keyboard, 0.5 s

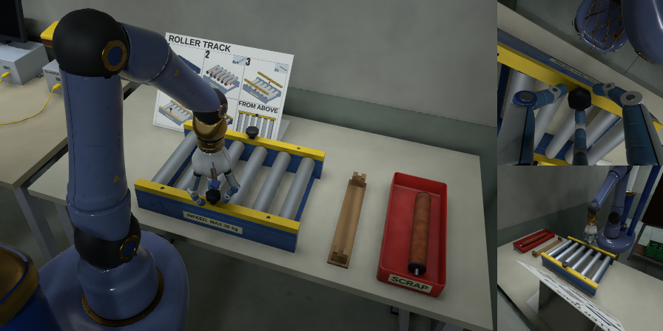R -70 729 742, 0 100 -1, -93 0 36, 45, tips 0 -31 146, 27 15 147, -26 15 147. Base. Camera 841, 1 65 76, 100 -2 0

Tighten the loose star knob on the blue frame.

> q49 j1 x26 thumb 0 9 0 index -8 -5 0 middle 8 -5 0
